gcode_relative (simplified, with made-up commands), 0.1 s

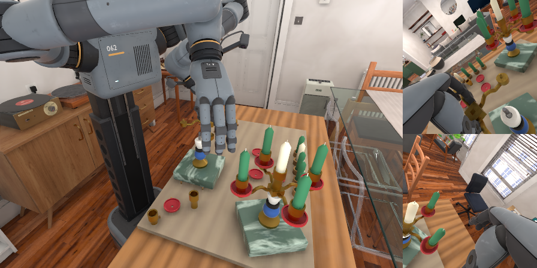R 639 -136 339, 0 0 -100, 76 -65 0, 96, tips 17 -13 122, 29 106 123, 6 107 125, -18 107 121. L 444 74 207, 3 1 -100, -89 -46 -3, 18, tips 17 -21 123, 25 -65 125, 6 -45 64, -14 -42 57. Base. Camera 869 -441 567, -57 63 -53, 75 67 -1

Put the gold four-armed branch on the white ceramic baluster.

T2 G91 G1 X1.4 Y-15.6 Z4.7 A0.0 B0.0 C-4.8 S2.3
T2 M100 (thumb) -0.6 1.2 0.1
